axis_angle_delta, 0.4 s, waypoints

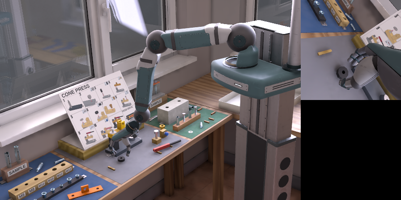R 452 -378 43, 0 0 -100, 70 -72 0, 52, tips 15 14 124, 24 80 125, 6 80 125. Base. Camera 1152 1265 1070, -43 -81 -39, -87 49 -5

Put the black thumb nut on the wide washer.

position: 0.0 0.0 -2.6; gripper: 5.2; thumb: 0.0 0.0 0.0; index: 0.0 0.0 0.0; middle: 0.0 0.0 0.0
base: 0.0 0.0 0.0
